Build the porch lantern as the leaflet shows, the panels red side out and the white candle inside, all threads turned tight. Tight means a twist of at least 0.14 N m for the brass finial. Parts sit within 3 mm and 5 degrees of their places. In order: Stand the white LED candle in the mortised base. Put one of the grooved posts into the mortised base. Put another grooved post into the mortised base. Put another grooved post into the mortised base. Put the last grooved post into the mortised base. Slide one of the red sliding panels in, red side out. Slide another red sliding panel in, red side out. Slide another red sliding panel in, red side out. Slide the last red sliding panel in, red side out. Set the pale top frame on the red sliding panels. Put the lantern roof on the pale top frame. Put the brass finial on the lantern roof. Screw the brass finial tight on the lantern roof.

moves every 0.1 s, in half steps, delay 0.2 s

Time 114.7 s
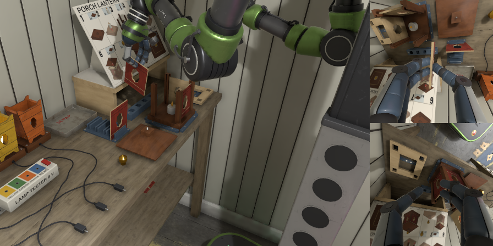C534 R530610533466594498508500400033t500475645i512525647m488524646e615563459 L469597491501597523433518428000t500508645i512492646m488493646e518560416

L529480527475542497500
L530482531475542493500
L530484533475540491500
L530488535477540491500
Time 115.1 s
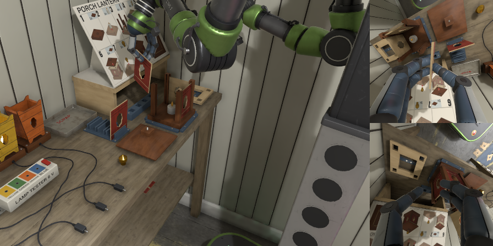C534 R530610533466594498508500400033t500475645i512525647m488524646e615563459 L474594495505599509417509446000t500508645i512492646m488493646e518556424

L528490535479540490500
L526492535485544494500
L524494533492546497500
L522496532498548498500
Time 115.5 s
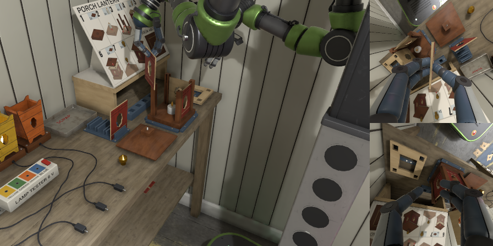C534 R530610533466594498508500400033t500475645i512525647m488524646e615563459 L479592501511599492406508466000t500508645i512492646m488493646e518552432

L520498532500548500500
L518500532502550500500
L518500532502550502500
L514502533502548500500
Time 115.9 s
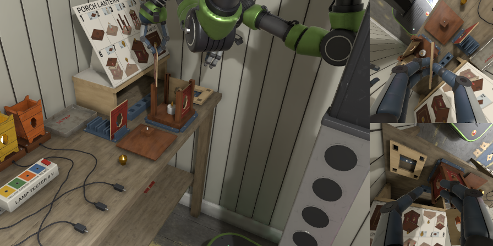C534 R530610533466594498508500400033t500475645i512525647m488524646e615563459 L482591507509599487401508494000t500508645i512492646m488493646e520551434

L512504533502548500500
L512504531502544500500
L509502525502538500500
L507502521502532500500
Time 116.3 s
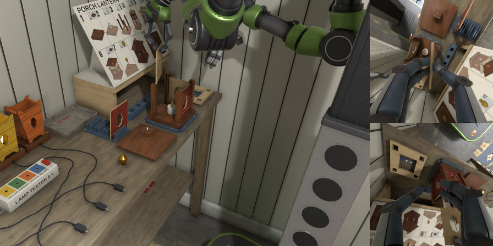C534 R530610533466594498508500400033t500475645i512525647m488524646e615563459 L485592513505599485403508523000t500508645i512492646m488493646e521551435

L504502518502528500500
L503500512502520500500
L503500506
L502498500
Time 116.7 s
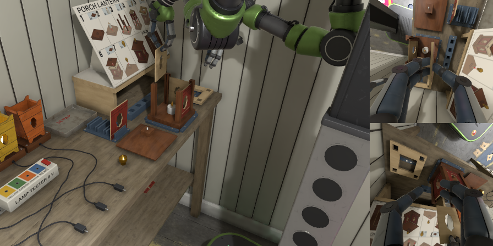C534 R530610533466594498508500400033t500475645i512525647m488524646e615563459 L486593517502599485409508541000t500508645i512492646m488493646e521550435

hold
hold
Lt500487494m500515492
hold
hold
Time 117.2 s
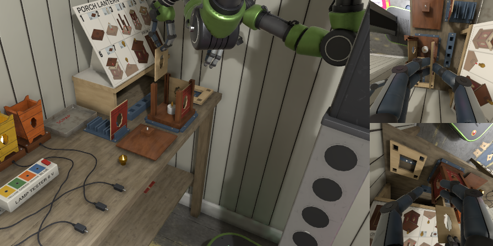C534 R530610533466594498508500400033t500475645i512525647m488524646e615563459 L486593518502599485410508543000t500508645i512492646m488493646e522550435

hold
L500504498500504500500
L500508498500506500500
L500510496
L500508496
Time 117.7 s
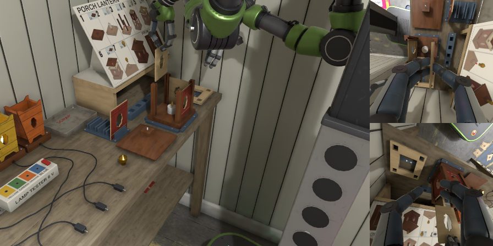C534 R530610533466594498508500400033t500475645i512525647m488524646e615563459 L486593518502599485411508544000t500508645i512492646m488494646e522551435

L502512496
L502514498
L502512498
hold
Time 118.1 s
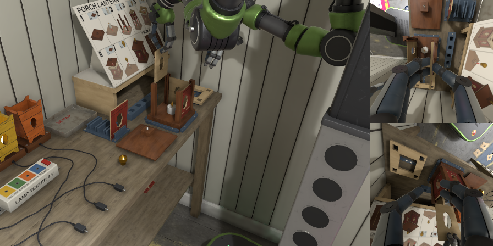C534 R530610533466594498508500400033t500475645i512525647m488524646e615563459 L486595518501599485411508546000t500508645i512492646m488494646e522551435

hold
hold
L500520496500502500500
L500542496
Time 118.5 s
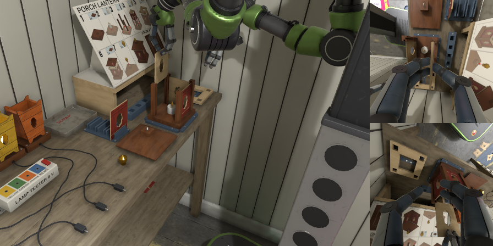C534 R530610533466594498508500400033t500475645i512525647m488524646e615563459 L486597518501599485411508546000t500508645i512492646m488494646e522551435

L500564496500502500500
L502576496
L502582496
L502586496
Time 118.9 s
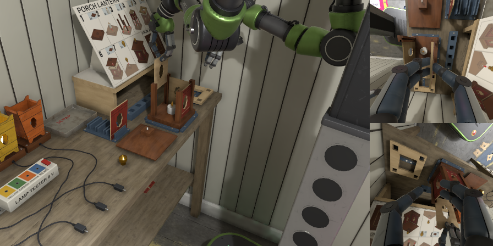C534 R530610533466594498508500400033t500475645i512525647m488524646e615563459 L486606518501599485412508547000t500508645i512492646m488494646e522551434

L502584498
L500580498
L500566498
L500552498
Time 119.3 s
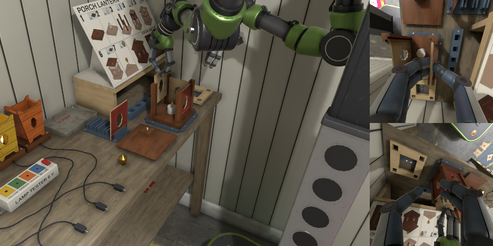C534 R530610533466594498508500400033t500475645i512525647m488524646e615563459 L486621518501599484412509547000t500508645i512492646m488494646e521551435

L502530496
L502514496
hold
hold
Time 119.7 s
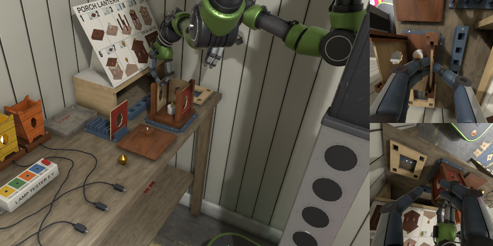C534 R530610533466594498508500400033t500475645i512525647m488524646e615563459 L486627518501599485412508547000t500508645i512492646m488494646e521550437

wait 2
L500500496t500494498i500506498m500508497
Lt500501500i500501500m500501500
Lt500501500i500498500m500499500
L502500496t500502500i500497500m500497500
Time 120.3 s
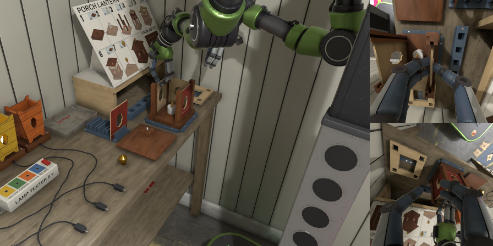C534 R530610533466594498508500400033t500475645i512525647m488524646e615563459 L486627518501599485412508547000t500509645i512492646m488493646e521550437

Lt500503500i500496500m500496500
L502496496t500507500i500493500m500492500
L500482498
L500466498m500494500
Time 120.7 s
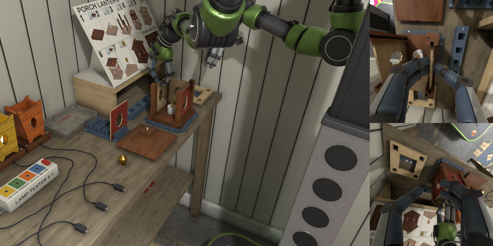C534 R530610533466594498508500400033t500475645i512525647m488524646e615563459 L486628518501599485412508547008t500514645i512487646m488489646e521550436

L500446498
L502434496
L502446496
hold
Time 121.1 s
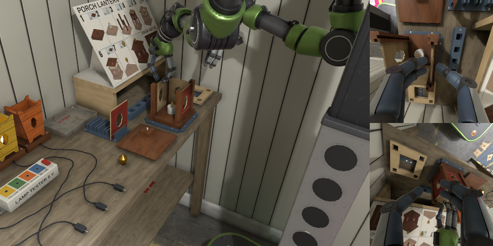C534 R530610533466594498508500400033t500475645i512525647m488524646e615563459 L486620518501599485412508547017t500518645i512483646m488483646e522551435

hold
hold
hold
R463500474500486498500t500504500i500495500m500496500 L505494453510488501500
R426502452500472496500 L511488408520478500500
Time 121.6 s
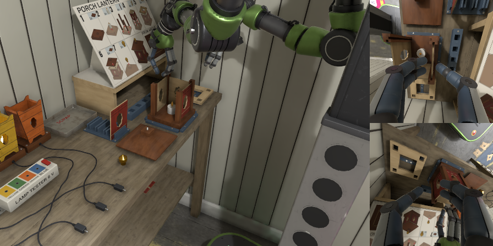C534 R530610533466594498508500400033t500475645i512525647m488524646e615563459 L486617518501599485412508547017t500518645i512483646m488483646e522551434

R396504434500462496500i500495500m500496500 L515486369528468499500
R389504424498458496500t500504500i500495500m500496500 L516482359530466499500
R389508424498456496500i500495500m500496500 L518484357530464499500
R391510424497456494500t500504500m500496500 L518484359530464499500
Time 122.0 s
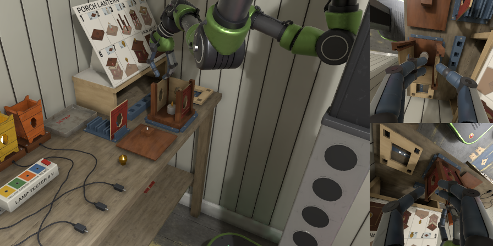C534 R517611526469595492523500403025t500478645i512520647m488521646e610565467 L487615504503600497407504536017t500518645i512483646m488483646e526562412

R393514426497456494500t500502500m500499500 L518484361528464499500
R393516426498458496500t500507498i500494498m500495499 L520484363528464499500
R393518426498458496500t500501500i500499500m500499500 L519486367528464499500
R395518424498458496500t500505499i500496499m500496499 L520486375526468499500
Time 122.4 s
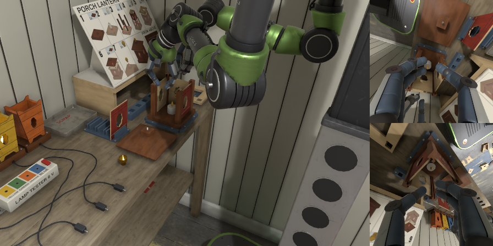C534 R498613513476596484547497412017t500482645i512516646m488517646e599566475 L490612481502599515401500516017t500518645i512483646m488483646e534567384

R394520422498456496500t500498502i500503501m500501501 L516488391524472499500
R396522421498456496500t500498501 L512490412518478500500
R396524423498458496500i500503501 L508494447512486501500
R398526423498458496500 L505496475
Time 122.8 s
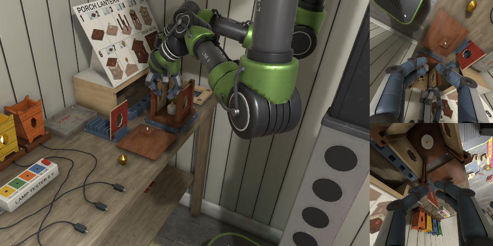C534 R480616500483596478568495427012t500485645i512514646m488515646e583566479 L492610461499595531400500497017t500518645i512483646m488483646e543563362

R403526427498460496500
R409526430498462496500
R424524438498466498500
R440518449498472498500
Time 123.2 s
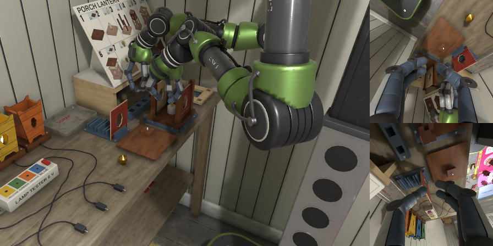C534 R462621487493596473583491446015t500483645i512516647m488516647e564561480 L492609456497594534400500493017t500518645i512483646m488483646e545562359

R464512466
R484504484500492500500
R498500496500498502500
hold
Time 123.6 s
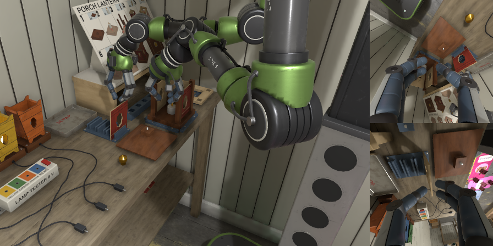C534 R452624479499596472590489459016t500483645i512516647m488516647e554557479 L492609456497594534400500493017t500518645i512483646m488483646e545562358

hold
hold
hold
hold
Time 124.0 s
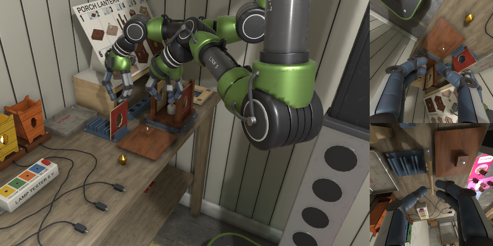C534 R452624479498596472591490459016t500483645i512516647m488516647e554557479 L493609456497594534400500493017t500518645i512483646m488483646e545562358

L504500500
R504500502
hold
L502500500
R502498500
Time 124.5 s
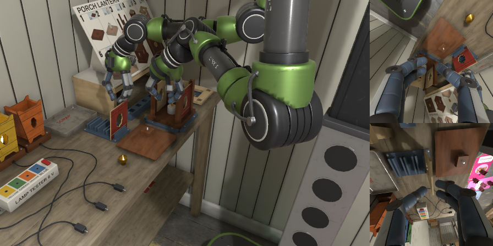C534 R452625479498596472591490459016t500483645i512516647m488516647e555557480 L493610456497594534400500493017t500518645i512483646m488483646e545562358

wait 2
R506514497
R509530495500498500500
R509542495
R506542497
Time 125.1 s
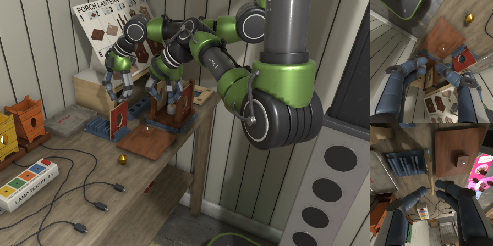C534 R452626479498596472591490459016t500483645i512516647m488516647e555557479 L493610456497594534400500493017t500518645i512483646m488483646e545562358

R504530500
R502514500
hold
hold
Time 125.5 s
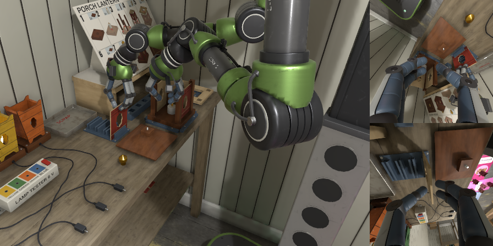C534 R453632478499596472591490460016t500483645i512516647m488516647e554557479 L493610456497594534400500493017t500518645i512483646m488483646e545562358

hold
Rt500505500i500495500m500495500
hold
Ri500495500m500495500
Rt500505500i500494500m500494500
Rt500505500i500495500m500495500
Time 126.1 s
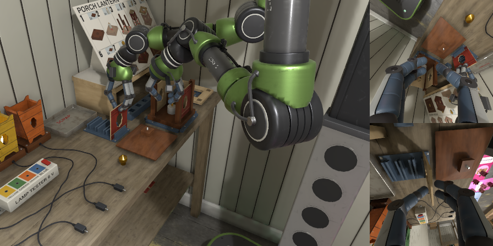C534 R453633478498596472591490460008t500487645i512512647m488512647e554557479 L493610456497594534400500493017t500518645i512483646m488483646e545562358

Rt500505500i500494500m500494500
Rt500502499i500497499m500497499
Rt500508495i500493496m500493496
Rt500514492i500489494m500489494
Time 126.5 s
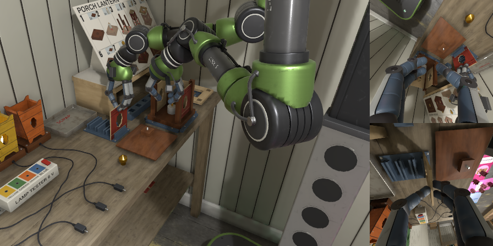C534 R453632478498596472591490460001t500490646i512508647m488508647e554557479 L493610456497594534400500493017t500518645i512483646m488483646e545562358

Rt500515492i500489494m500488494
R502494500
R502484500
R502468500
R502448500
R502448500
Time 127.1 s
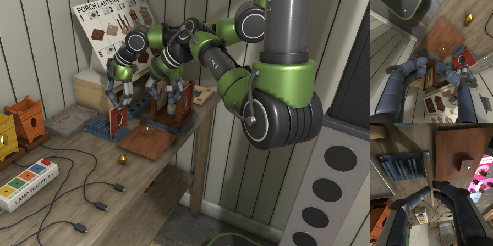C534 R453631478498596472591490460000t500492644i512507646m488507646e554557479 L493610456497594534400500493017t500518645i512483646m488483646e545562358

R504464500
hold
hold
hold
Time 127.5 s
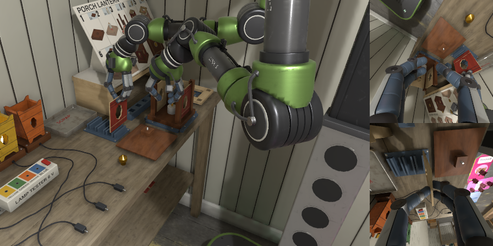C534 R453624478498596472591490460000t500492644i512507646m488507646e556558479 L493610456497594534400500493017t500518645i512483646m488483646e545562358

R511484511500516500500
R522470520500532500500
R531460527498542500500
R533456528498546500500
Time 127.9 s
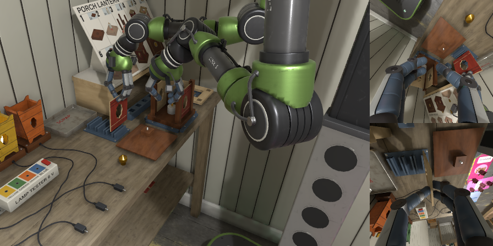C534 R454623479497596472589490456000t500492644i512507646m488507646e558558479 L492610456497594534400500493017t500518645i512483646m488483646e545562358

R536456530498546498500
R535458528498546498500
R535458528498546498500
R535458528500546498500
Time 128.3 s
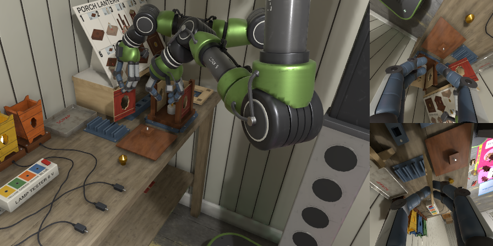C534 R459615484490596473574489434000t500492644i512507646m488507646e565561479 L493610456497594534400500493017t500518645i512483646m488483646e545562358

R537458528500546498500
R537458526500546500500
R539460526498546500500
R539460526498546498500
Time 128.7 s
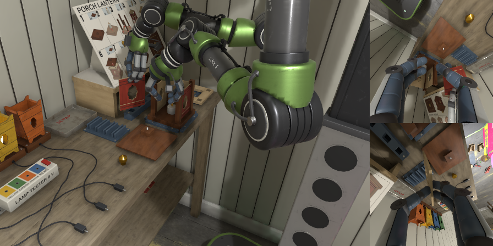C534 R465609489483595476553488416000t500492644i512507646m488507646e570563479 L493610456497594534400500493017t500518645i512483646m488483646e545562358

R541462525498546498500
R541462523498546498500
R543464523498546498500
R545464521500544498500
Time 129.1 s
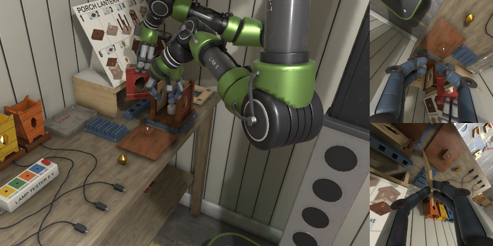C534 R471602493477595480529487405000t500492644i512507646m488507646e574564478 L493610456497594534400500493017t500518645i512483646m488483646e545562358

R547466521500544498500
R548468519500546498500
R550470518498546498500
R552474516498546498500
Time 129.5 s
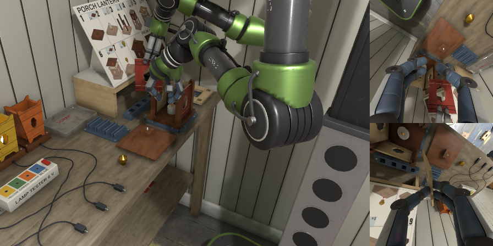C534 R479596497473595486502486401000t500492644i512507646m488507646e577565478 L493610456497594534400500493017t500518645i512483646m488483646e545562358

R550482512498542498500
R547490509498538500500
R541500505500534500500
R534506502500530498500
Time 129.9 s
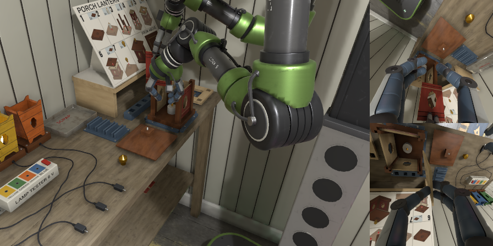C534 R487592500470595492476485404000t500492644i512507646m488507646e581565478 L493610456497594534400500493017t500518645i512483646m488483646e545562358

R522504501500520498500
R512502501
hold
hold
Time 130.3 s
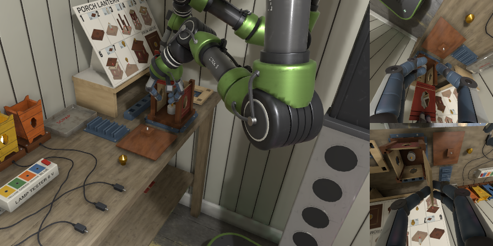C534 R492593500469595497461484409000t500492644i512507646m488507646e583566477 L493610456497594534400500493017t500518645i512483646m488483646e545562359

hold
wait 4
R502504498
R502508498500500502500
R502510498
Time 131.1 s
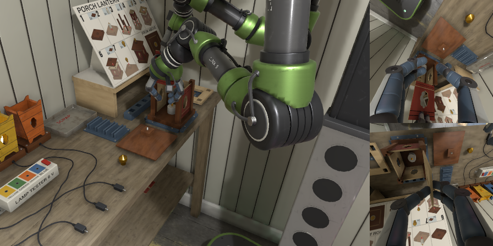C534 R492593500470595497460484409000t500492644i512507646m488507646e583566477 L493610456497594534400500493017t500518645i512483646m488483646e545562358

R502510500
R502512500
R502516500t500513494m500487494
hold
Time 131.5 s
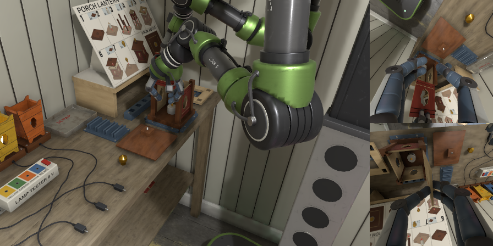C534 R492595500469595497461484409000t500492644i512507646m488507646e584566477 L493610456497594534400500493017t500518645i512483646m488483646e545562358

R502506500
hold
hold
R502520500
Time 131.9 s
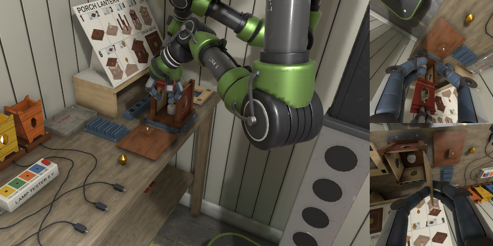C534 R492597500469595497461484409000t500491644i512507646m488507646e585566477 L493610456497594534400500493017t500518645i512483646m488483646e545562359

R502542500
R502564500
R502576500
R502584500
R504586498
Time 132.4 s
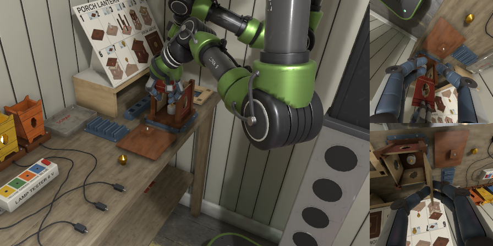C534 R492604500469595497461484409000t500491644i512507646m488507646e587566477 L493610456497594534400500493017t500518645i512483646m488483646e545562359

R504584498
R504580498
R502568500500498502500
R502552500
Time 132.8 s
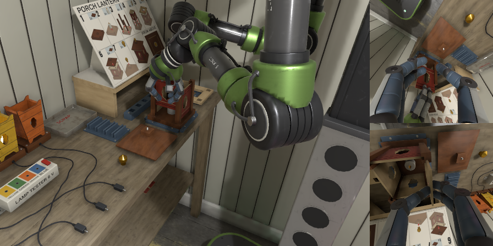C534 R492619500469595497461484409000t500491644i512507646m488507646e588566477 L493610456497594534400500493017t500518645i512483646m488483646e545562359

R502530500
hold
hold
hold
